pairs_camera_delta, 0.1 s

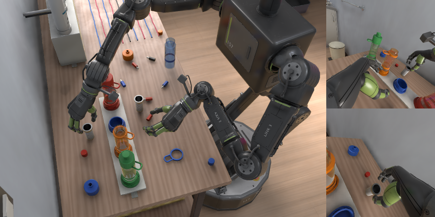R -283 59 1220, 0 59 81, -70 57 -42, 48, tips 15 15 124, 24 78 126, 6 78 125, -10 41 66, -22 39 60. L -46 45 1212, -80 16 58, 25 -78 57, 62, tips 15 -9 125, 24 -85 125, 6 -85 125, -10 -40 66, -21 -39 60. Base. Camera 1120, 0 -58 -81

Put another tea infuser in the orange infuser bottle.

R: position x=+0 y=+2 z=+4 grip=+1 thumb thumb_x=+0 thumb_y=+0 thumb_z=+0 index index_x=+0 index_y=+0 index_z=+0 middle middle_x=+0 middle_y=+0 middle_z=+0 ring ring_x=+0 ring_y=+0 ring_z=+0 little little_x=+0 little_y=+0 little_z=-1 | L: grip=-1 thumb thumb_x=+0 thumb_y=+0 thumb_z=+0 index index_x=+0 index_y=-1 index_z=+0 middle middle_x=+0 middle_y=+0 middle_z=+0 ring ring_x=+0 ring_y=+0 ring_z=+0 little little_x=+1 little_y=+0 little_z=-1 | base forward=+0 left=+0 turn_left=+0.0
